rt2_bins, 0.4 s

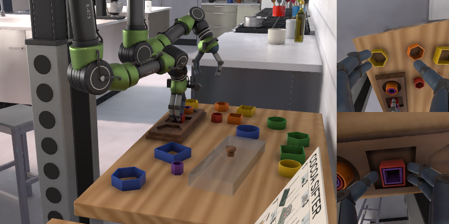R 248 170 866, -1 -1 -100, -3 -100 1, 50, tips 0 -34 145, 12 33 146, -12 33 146. L 291 471 970, 0 0 -100, 96 -26 0, 74, tips 0 46 146, 12 -45 147, -12 -45 147. Base. Camera 653 -1268 1336, -28 91 -29, 96 30 0

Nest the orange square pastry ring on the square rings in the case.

0 132 130 151 128 128 128 152 128 128 128 128 128 128 128 128 128 128 128 128 128 128 128 106 128 128 128 128 128 128 128 128 128 128 128 128
